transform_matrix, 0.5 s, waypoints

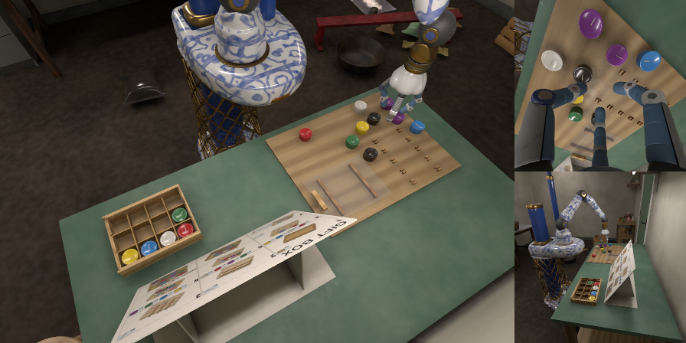R 399 317 869, 1 -1 -100, 100 8 1, 45, tips 0 -30 146, 26 15 147, -27 15 147. Base. Camera 749 -318 1511, -46 25 -85, 47 88 0
matrix: -0.084 0.996 0.013 0.399 0.996 0.084 -0.010 0.317 -0.011 0.013 -1.000 0.869; gripper: 0.045; thumb: 0.000 -0.030 0.146; index: 0.026 0.015 0.147; middle: -0.027 0.015 0.147
base: 0.000 0.000 0.000

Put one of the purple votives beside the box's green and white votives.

matrix: -0.170 0.985 0.013 0.400 0.985 0.170 -0.003 0.377 -0.006 0.012 -1.000 0.861; middle: -0.026 0.015 0.146
